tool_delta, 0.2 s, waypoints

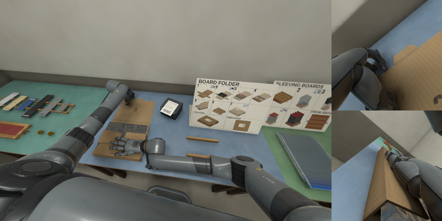R -217 646 227, -43 90 8, -88 -44 20, 29, tips 60 102 74, 33 143 97, 6 153 102, -22 142 97. L -277 618 606, 0 99 -11, -13 -11 -99, 27, tips 17 -17 108, 27 -76 109, 6 -44 75, -13 -41 67. Base. Head 12 50. Camera 1420, 0 77 64, 100 0 0

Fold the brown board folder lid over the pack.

R500485521507500500496t494502500i500498502m500502497r500500500 L500509500499500500487t500500500i500503500m500500500r500500500 B500500500 E499500
